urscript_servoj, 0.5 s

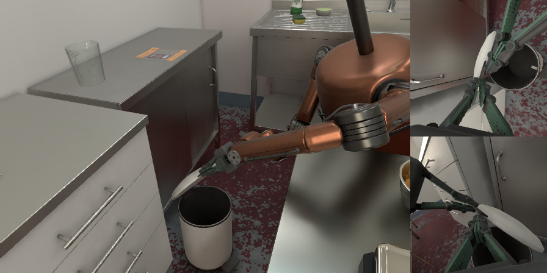R joints 43 0 -39 95 -37 -47 -131, 782 124 551, 91 33 -26, 33 -94 -5, 0. L joints -61 147 67 87 -82 15 -90, 828 155 575, 59 -40 -71, -46 55 -69, 5. Torso joints 34. Camera 854 1012 1316, -3 -83 -56, -100 8 -6
servoj([0.7571, 0.0015, -0.6829, 1.6622, -0.6485, -0.8149, -2.2864]) # right
rq_move(255) # right
servoj([-1.0676, 2.5658, 1.1614, 1.5190, -1.4310, 0.2630, -1.5773]) # left
rq_move(246) # left
set_torso([0.034])

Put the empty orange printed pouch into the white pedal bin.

servoj([0.7430, -0.0721, -0.6601, 1.8690, -0.6558, -1.1761, -2.4184]) # right
servoj([-1.0878, 2.5614, 1.1700, 1.5169, -1.4177, 0.2403, -1.5901]) # left
rq_move(255) # left
set_torso([0.036])
